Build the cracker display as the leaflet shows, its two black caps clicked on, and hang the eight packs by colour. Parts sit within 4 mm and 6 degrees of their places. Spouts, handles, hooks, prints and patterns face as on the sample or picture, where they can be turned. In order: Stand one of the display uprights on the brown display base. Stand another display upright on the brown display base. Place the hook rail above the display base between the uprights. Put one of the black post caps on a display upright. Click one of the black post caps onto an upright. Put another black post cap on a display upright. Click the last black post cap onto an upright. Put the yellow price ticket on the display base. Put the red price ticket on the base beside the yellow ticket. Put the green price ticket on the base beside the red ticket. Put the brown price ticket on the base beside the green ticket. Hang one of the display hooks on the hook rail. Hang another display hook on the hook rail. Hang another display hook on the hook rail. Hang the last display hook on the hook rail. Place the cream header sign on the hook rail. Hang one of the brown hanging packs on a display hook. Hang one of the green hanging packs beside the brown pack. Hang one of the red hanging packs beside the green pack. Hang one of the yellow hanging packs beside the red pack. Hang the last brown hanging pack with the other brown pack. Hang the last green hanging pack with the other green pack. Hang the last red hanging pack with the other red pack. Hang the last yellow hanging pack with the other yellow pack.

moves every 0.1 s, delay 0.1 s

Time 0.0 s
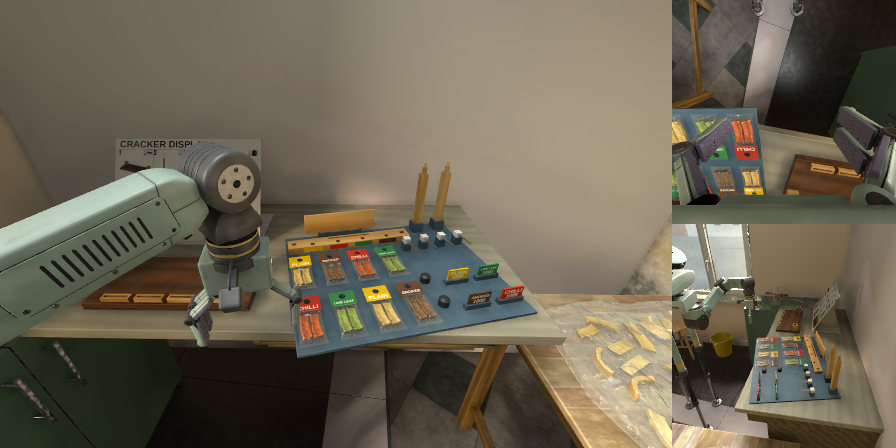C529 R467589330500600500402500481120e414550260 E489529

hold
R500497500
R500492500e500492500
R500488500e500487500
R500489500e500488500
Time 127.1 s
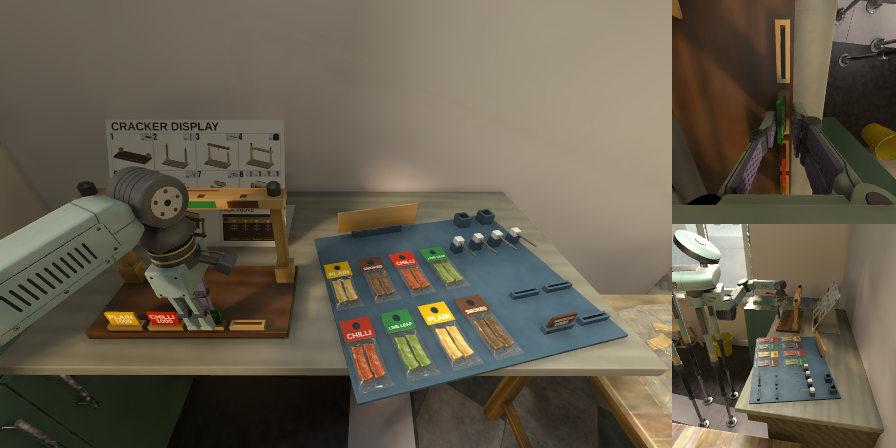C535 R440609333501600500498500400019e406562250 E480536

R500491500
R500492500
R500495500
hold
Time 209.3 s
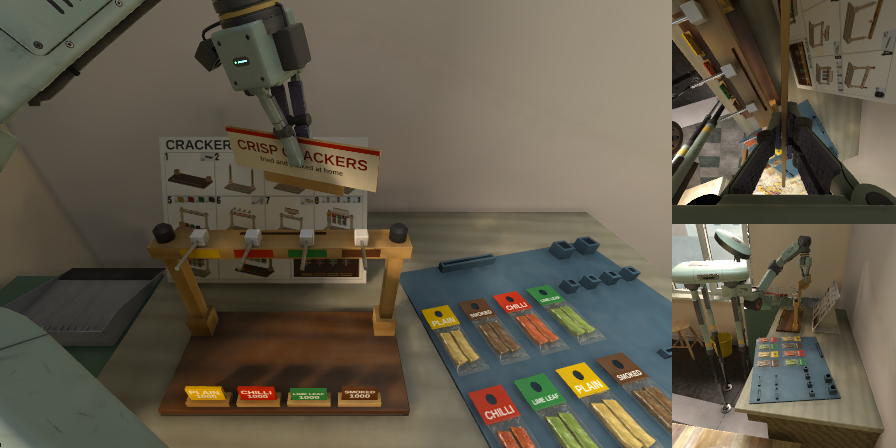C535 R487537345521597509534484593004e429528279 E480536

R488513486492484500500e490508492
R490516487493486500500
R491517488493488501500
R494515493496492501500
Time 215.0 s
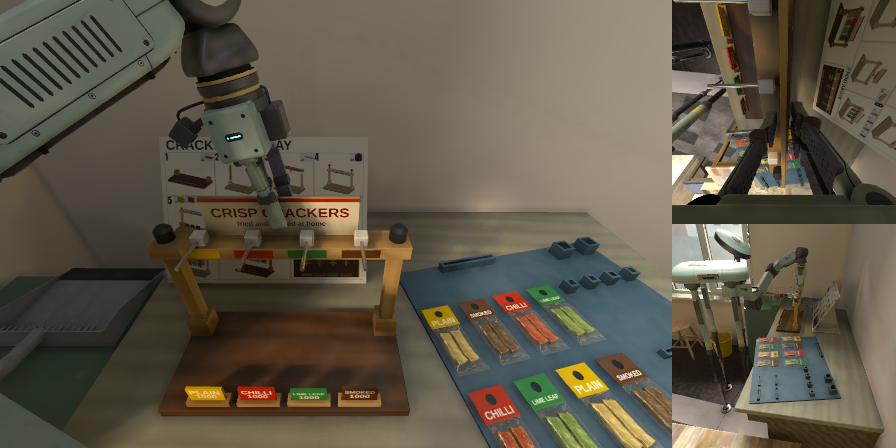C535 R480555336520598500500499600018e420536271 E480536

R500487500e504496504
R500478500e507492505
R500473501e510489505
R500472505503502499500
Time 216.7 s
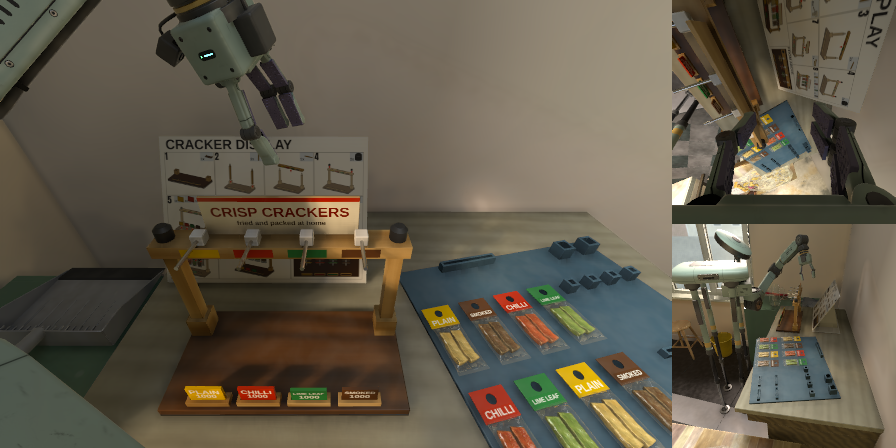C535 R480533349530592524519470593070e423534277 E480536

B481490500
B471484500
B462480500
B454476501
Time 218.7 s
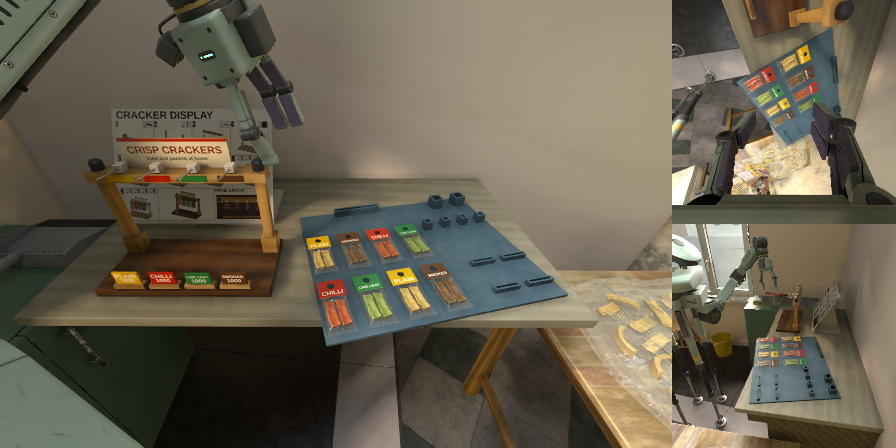C535 R480533349530592524519470593070e423534277 E480536

hold
hold
hold
R503505504500503501500
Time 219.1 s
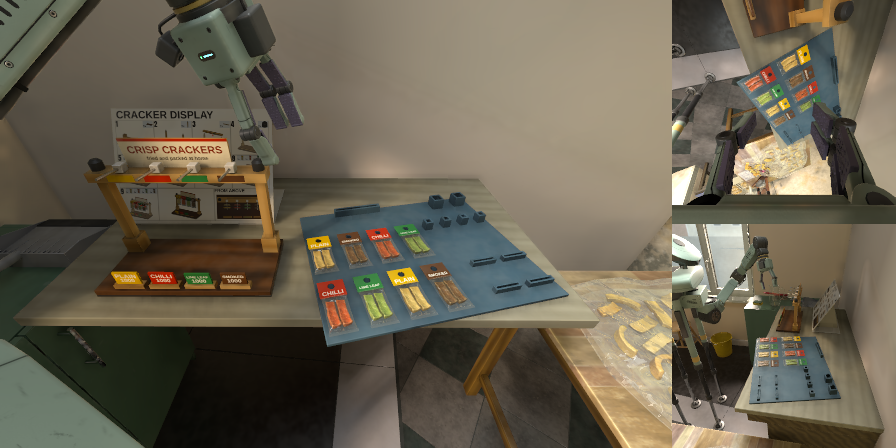C535 R480533349530592524519470593070e423534277 E480536

R507511508500506503500
R513520514501510505500
R517527519501513507500
R519532523500516508500
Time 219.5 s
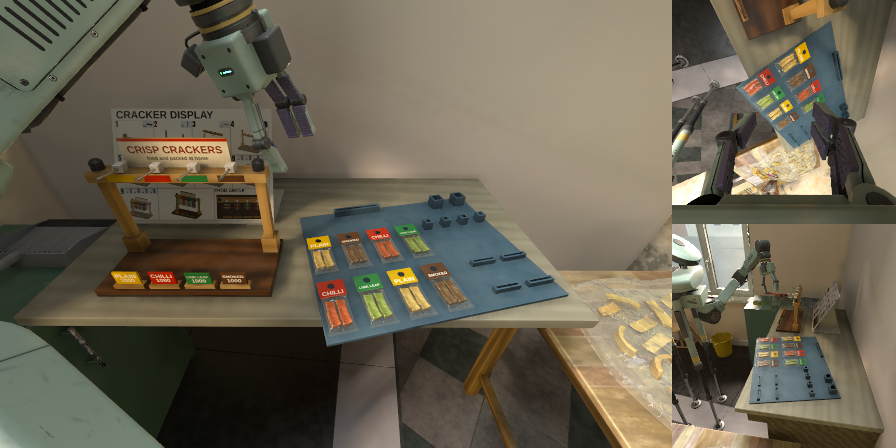C535 R484539353528594521531470590070e424535281 E480536

R520534524500517508500
R520533523501517507500
R520533522501517507500
R519533522500517507500
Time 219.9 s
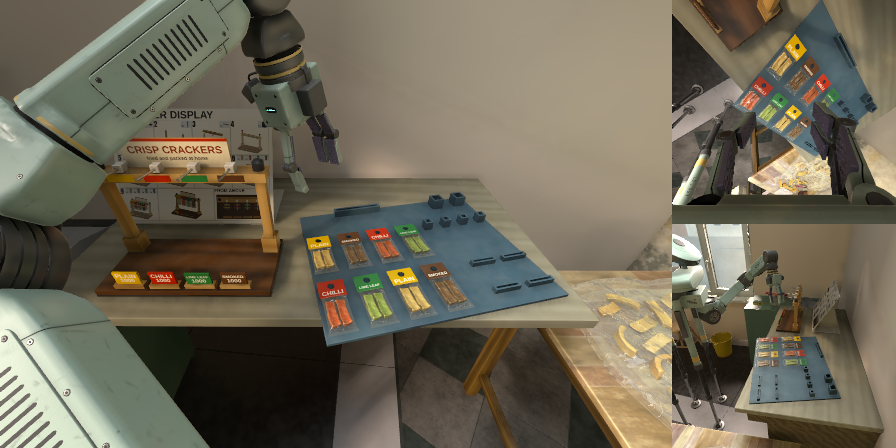C535 R492553363521597515555475580070e429539293 E480536

R519534522500517507500
R519534521500517507500e516514528
R519535521499517507500
R518536521499517507500
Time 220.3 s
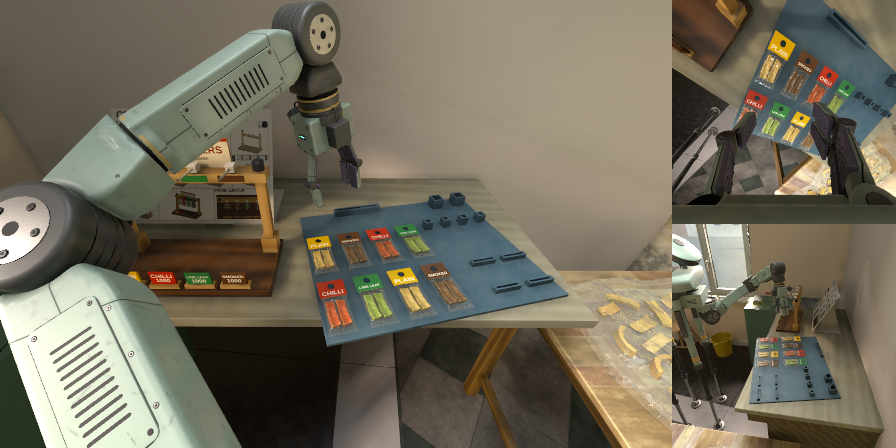C535 R501567372514599510576483563070e435544304 E480536

R517537520499518506500
R515537517499517506500
R513538516498517506500
R513540515498517505500
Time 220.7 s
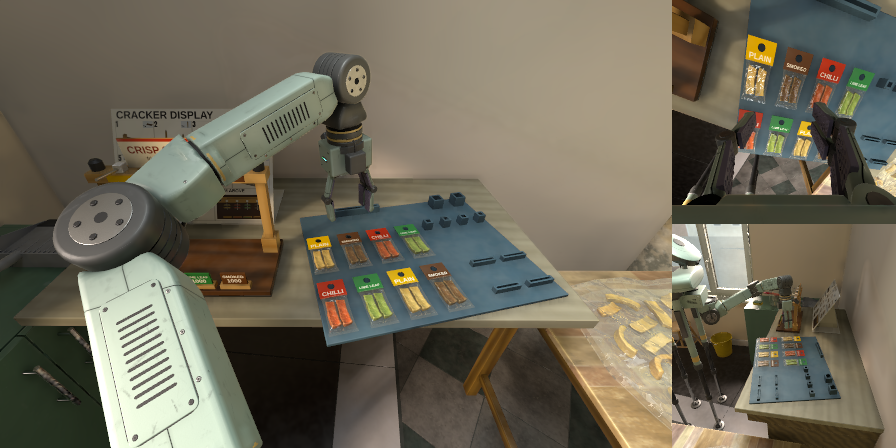C535 R508583380506600504591492542070e443550315 E480536

R511540513498516504500
R508538509499512504500
R505532506499507502500
R503524503500504501500
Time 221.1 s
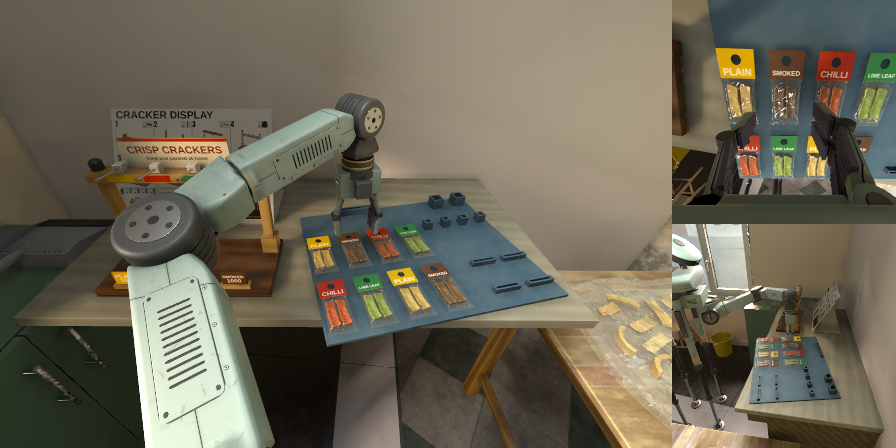C535 R511598385501600500597499524070e449557321 E480536

R500516501
R500507500
hold
hold
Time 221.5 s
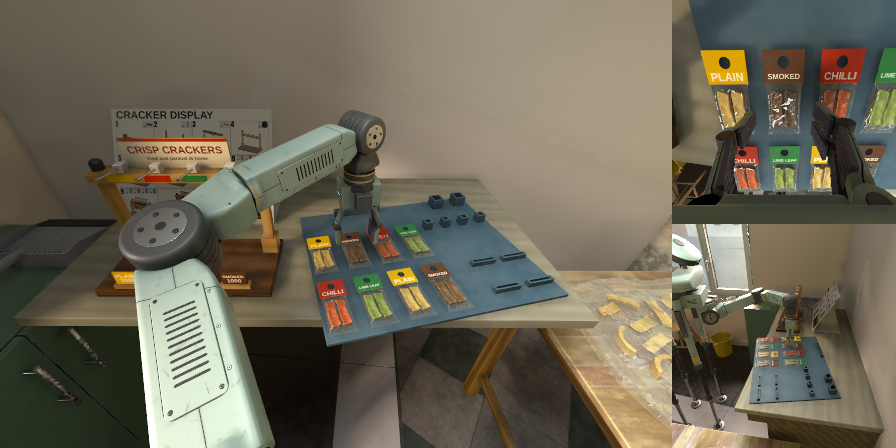C535 R512605386500600500598500520070e449560323 E480536

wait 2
R500506500500499500500
R500513500
R500520500500499500500
R500523500
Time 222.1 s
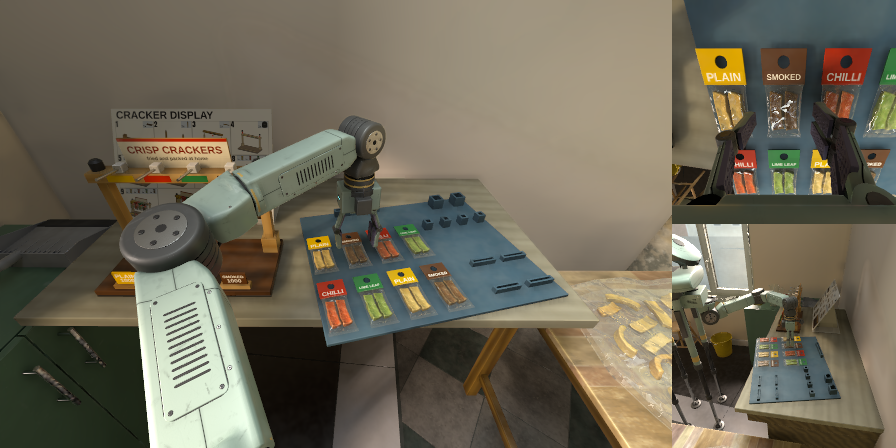C535 R512608386500600500598500521070e449561323 E480536

R500520500
R500514500e498510501
R500506500
R500502500
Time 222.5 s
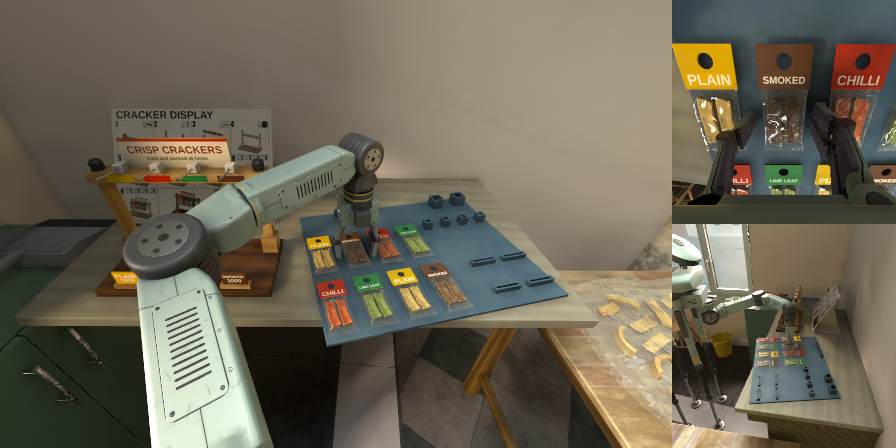C535 R512616386500600500598500522070e448566323 E480536

hold
R500500500500500500485
hold
hold
hold
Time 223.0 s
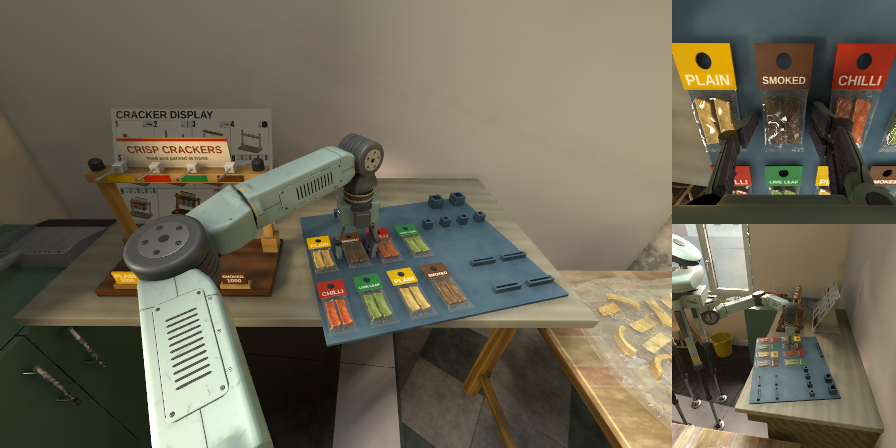C535 R512616386500600500598500522063e447566323 E480536

hold
hold
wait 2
R500492500
R500484500
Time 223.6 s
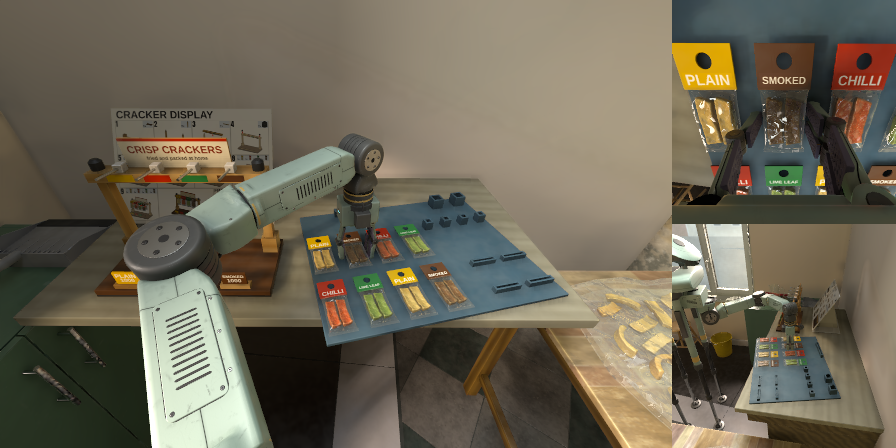C535 R512616386500600500598500522056e447566323 E480536

R499474499501500500500
R496468496502500500500
R488467490506501500500
R480471482510501501500
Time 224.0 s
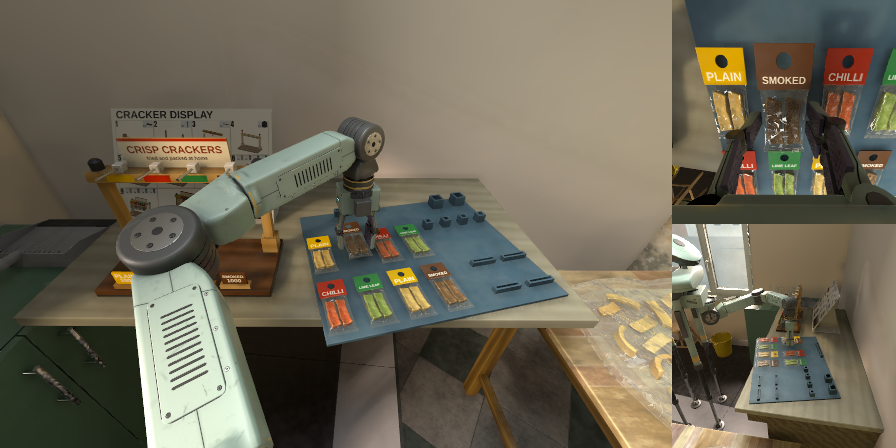C535 R511606385500600502598499522056e447561322 E480536

R472475474514502501500
R467480468517502501500e452495454
R464483466518503501500
R463484466518503501500
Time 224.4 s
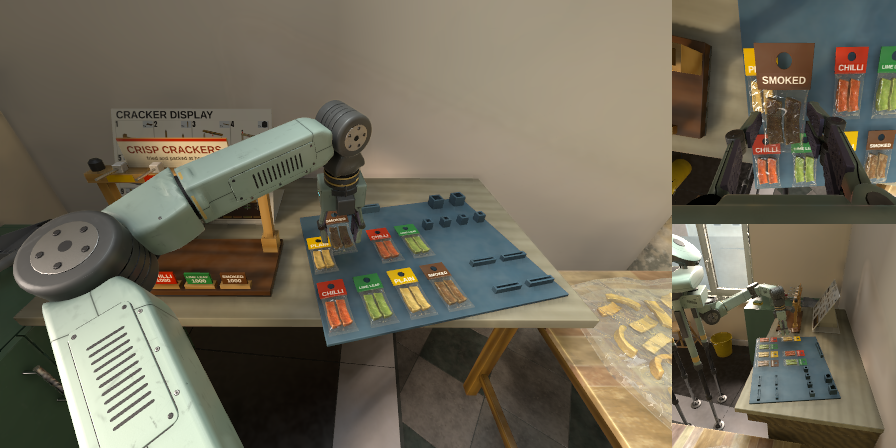C535 R501595375499598522598496519056e431556307 E480536

R463483466519503501500
R462483466519503500500
R461484469519502501500
R460486475518502501500e474531437
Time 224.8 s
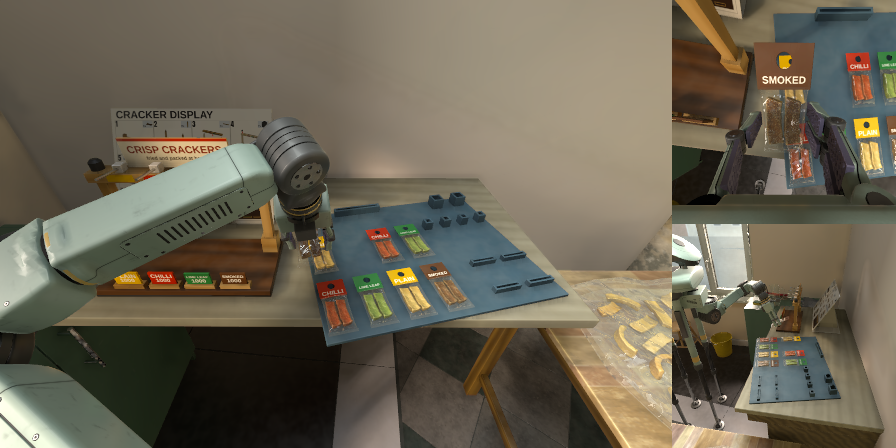C535 R485588360500587549599493513056e413559281 E480536

R458487482518502501500e479541439
R455488490519502501500
R457490497519502502500
R460491501518502503500
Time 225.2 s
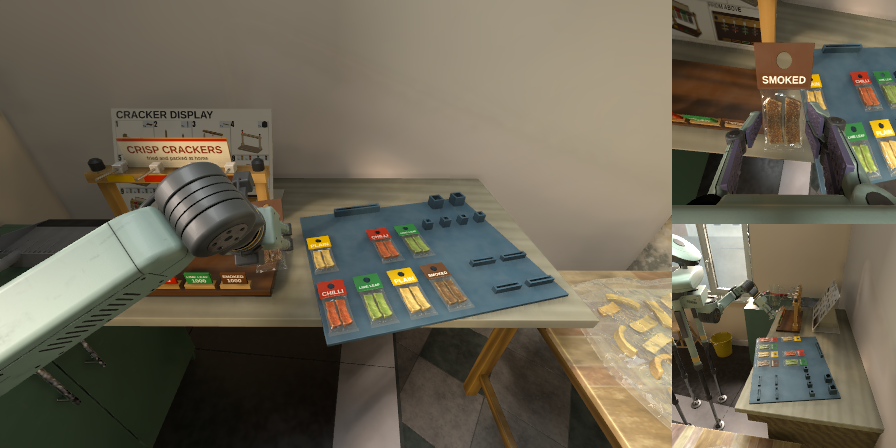C535 R470583352501573568599491508056e404575254 E480536

R468492505518501503500
R477494508519501502500
R484496510519501502500
R488497511519501503500
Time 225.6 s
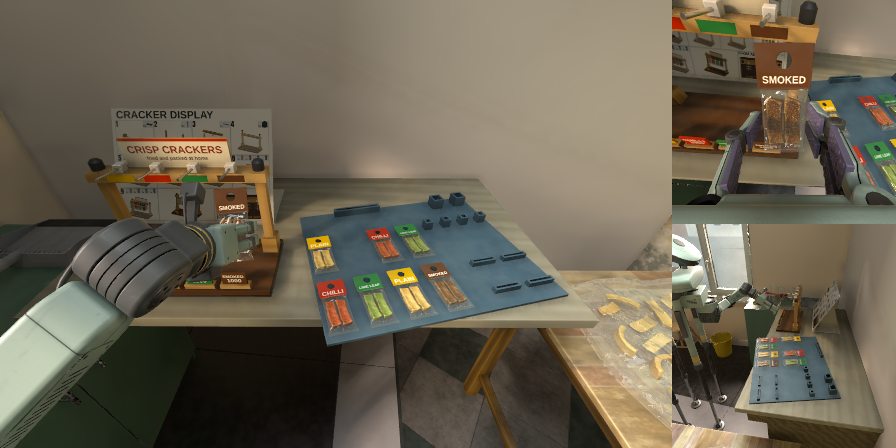C535 R453579354500549587600494503056e405595239 E480536

R491497512519501503500
R493497512520501502500
R494498512520500502500
R494498512519500502500
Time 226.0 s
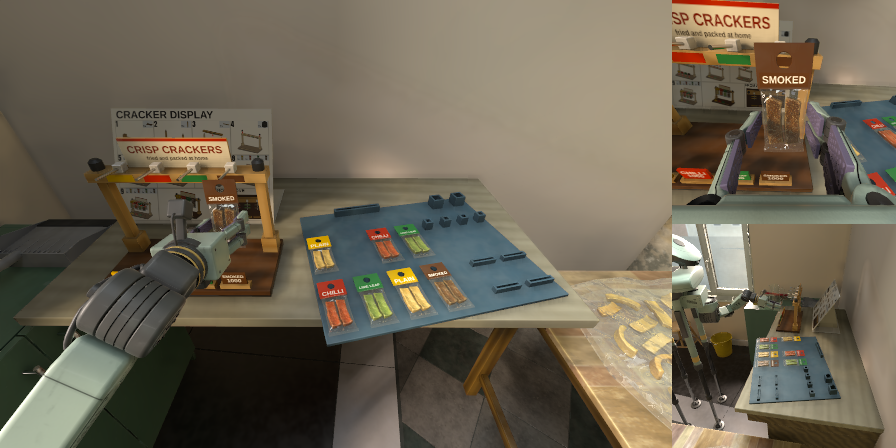C535 R449578358501526596600497500056e411615235 E480536

R495498512515500502500
R496498510510500502500
R499500506
hold
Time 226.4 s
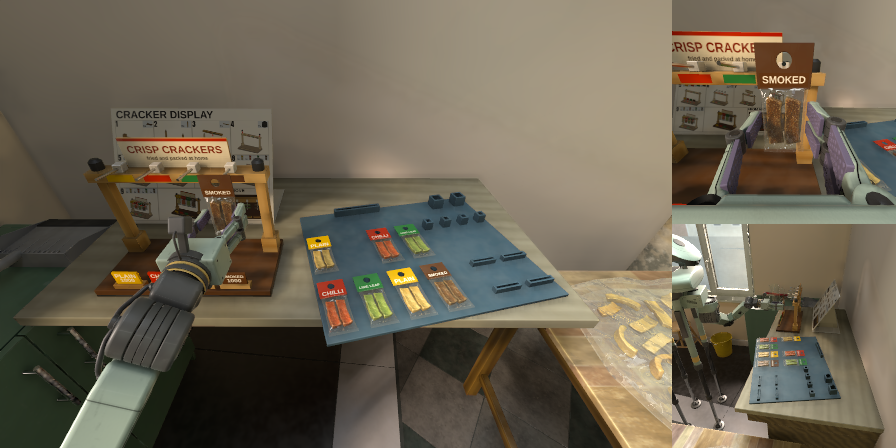C535 R447577363501501600600500499056e419632236 E480536

R500500500
hold
hold
R500502504
R500503509e499499506
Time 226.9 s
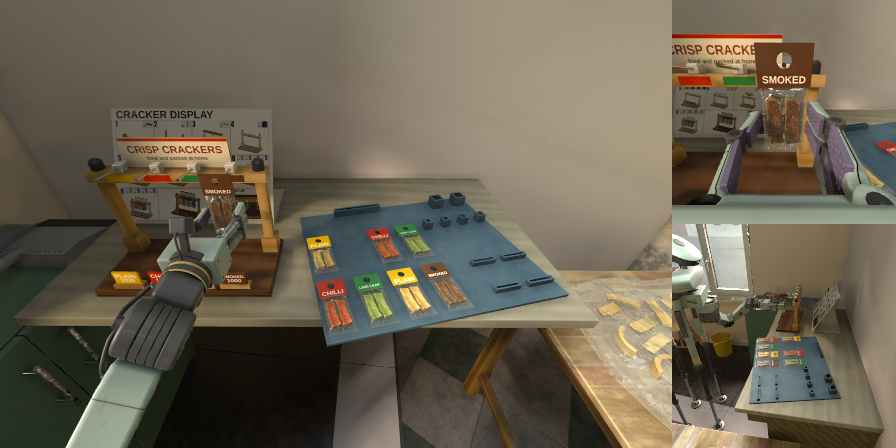C535 R447577364500500600600500500056e419632237 E480536

R500504513e498498510
R500503515
R500502516
R500501516
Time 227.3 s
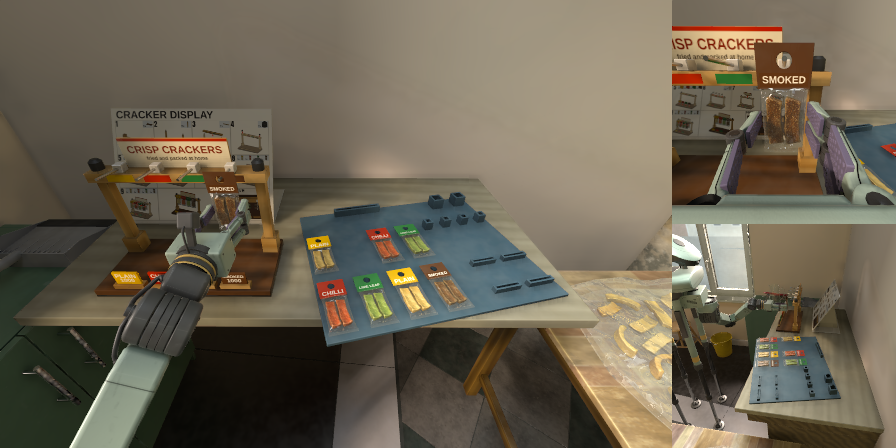C535 R447578370501500600600500499056e419632241 E480536

R500502514
R500503512
R500503509
R500504507
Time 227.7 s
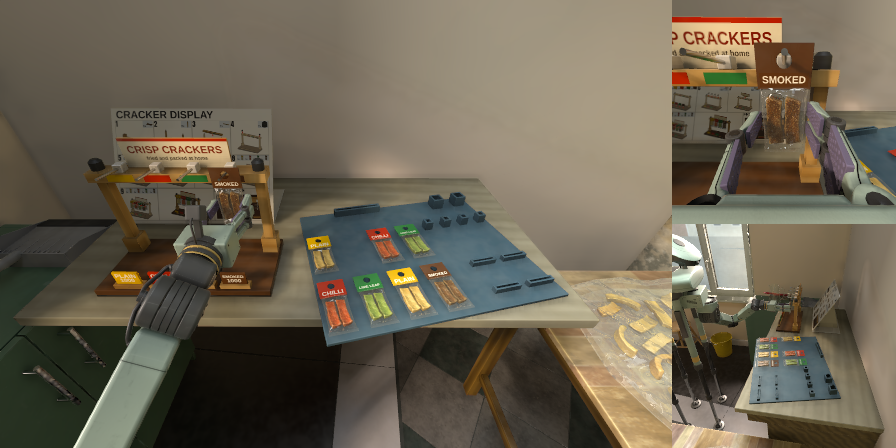C535 R447579376501500600600500499056e419632246 E480536

hold
hold
hold
R500500500500500500505
R500500500
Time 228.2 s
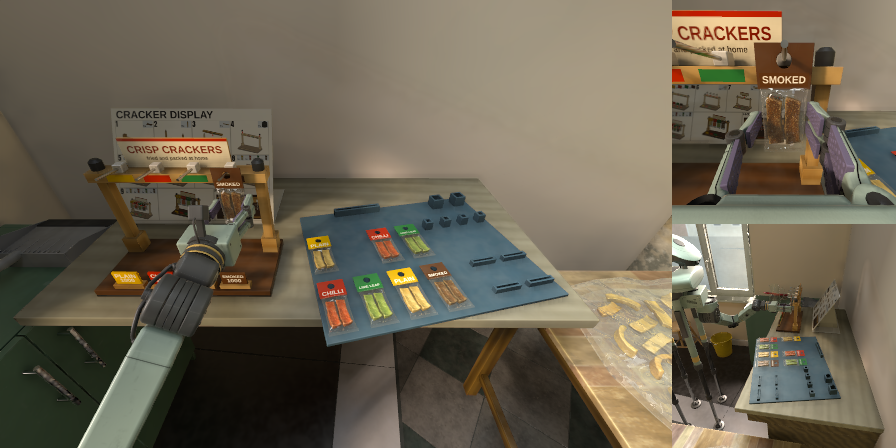C535 R447580377501500600600500499056e419633248 E480536

hold
hold
hold
hold
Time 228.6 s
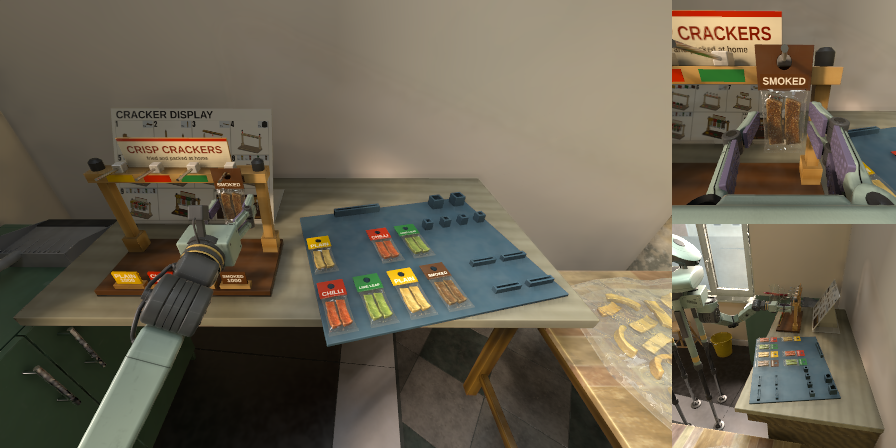C535 R447580377501500600600500499062e419633248 E480536

hold
R500500492
R501500484499500500500e499499484
R503500475496500499500e496492479
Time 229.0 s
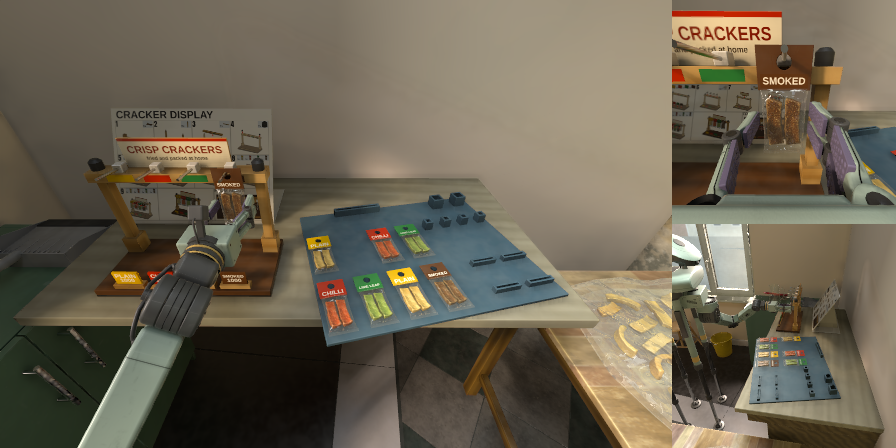C535 R447580376500500600600500500062e419633247 E480536

R506500471492499499509e491484480
R511500475487499498500
R515501482482499498500
R518501487480499498500
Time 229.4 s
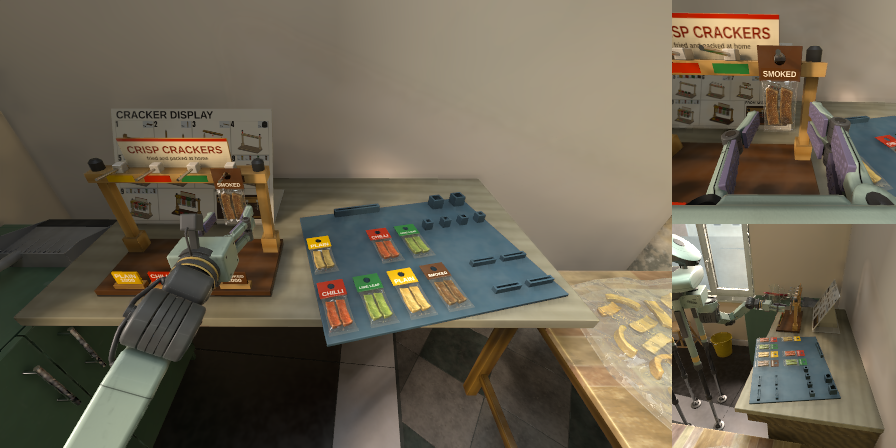C535 R449580365500511599600498501065e416627240 E480536

R518500488480499497500
R517500489480499497500
R518501489480499497500e485446520
R520501489480499497500
